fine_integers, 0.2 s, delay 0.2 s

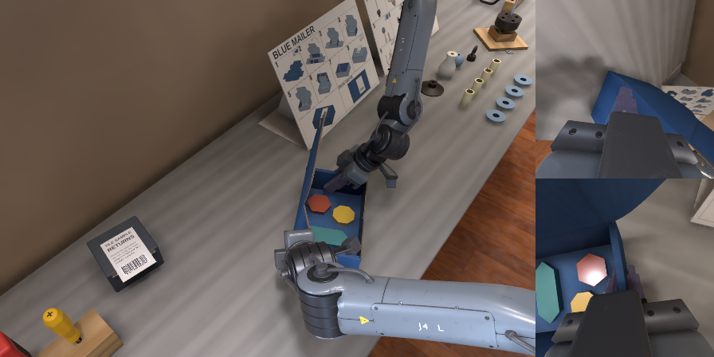R 331 -122 815, 54 0 -84, 2 -100 1, 13. L 379 155 913, 23 -59 -78, 27 -73 63, 0. Base. Camera 321 584 1625, 16 -64 -75, -97 -24 -1
33150,-12208,81549,30135,271,8820,1338,37924,15486,91259,24309,4370,1650,0,0,0,0

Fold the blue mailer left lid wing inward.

33051,-12390,81159,29961,21,8899,871,35564,14588,91261,25179,4311,3580,0,0,-2,-1
